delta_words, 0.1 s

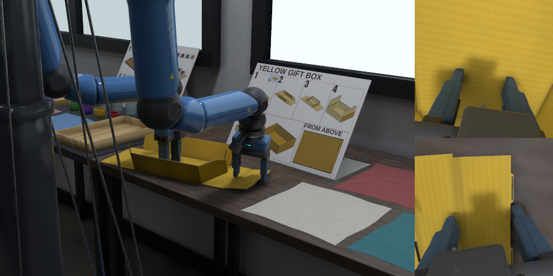R 121 532 1423, 1 97 23, 93 8 -37, 67. L -107 538 1545, 0 100 0, -49 0 -87, 50. Base. Camera 553, 0 29 96, 100 -1 0

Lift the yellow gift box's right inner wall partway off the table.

R left 2 up 2 tipaway 7 cw 1 tipright 2 close 1 L down 7 near 1 tipaway 0 open 1 B500500500
